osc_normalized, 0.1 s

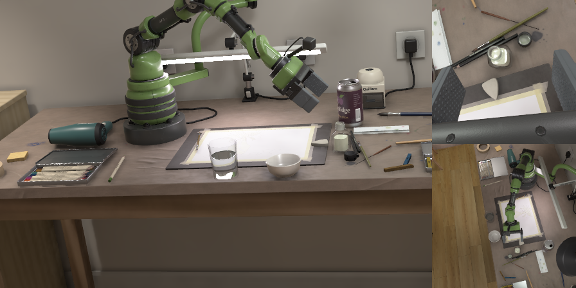R 482 196 150, 55 46 -70, 59 -80 -6, 94. Camera 1765 -856 648, -81 48 -34, 54 83 -12

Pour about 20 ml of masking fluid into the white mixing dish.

[0.001, 0.033, -0.053, -0.012, -0.006, -0.007, -1.00]
